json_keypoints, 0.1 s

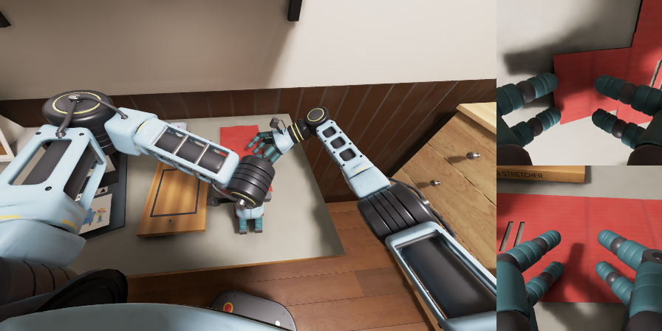R 545 93 32, -26 80 -54, 94 34 5, 34, tips 19 -25 131, 19 25 131, -19 25 131, -19 -25 131. L 351 71 10, 24 8 -97, 92 31 26, 29, tips 19 20 109, 19 -25 112, -19 -25 112, -19 20 109. Base. Head 13 50. Camera 124 17 472, 63 15 -76, 23 -97 0
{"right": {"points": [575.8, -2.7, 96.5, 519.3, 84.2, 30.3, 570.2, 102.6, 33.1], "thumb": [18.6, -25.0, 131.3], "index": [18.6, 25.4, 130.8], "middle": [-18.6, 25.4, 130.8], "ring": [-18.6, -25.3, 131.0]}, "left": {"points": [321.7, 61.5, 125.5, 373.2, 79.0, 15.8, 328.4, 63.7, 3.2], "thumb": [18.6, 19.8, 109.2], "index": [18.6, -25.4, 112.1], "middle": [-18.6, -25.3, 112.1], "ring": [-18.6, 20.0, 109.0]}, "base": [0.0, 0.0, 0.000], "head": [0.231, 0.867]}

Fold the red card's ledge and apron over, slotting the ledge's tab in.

{"right": {"points": [574.9, -2.5, 87.5, 518.1, 83.8, 20.7, 569.4, 102.5, 23.6], "thumb": [18.6, -25.2, 131.3], "index": [18.6, 25.5, 130.7], "middle": [-18.6, 25.5, 130.7], "ring": [-18.6, -52.3, 131.7]}, "left": {"points": [328.4, 62.9, 127.4, 373.5, 78.2, 15.9, 342.5, 67.6, 7.1], "thumb": [18.6, 20.1, 109.1], "index": [18.6, -13.4, 107.1], "middle": [-18.6, -14.3, 107.2], "ring": [-18.6, 20.1, 108.9]}}
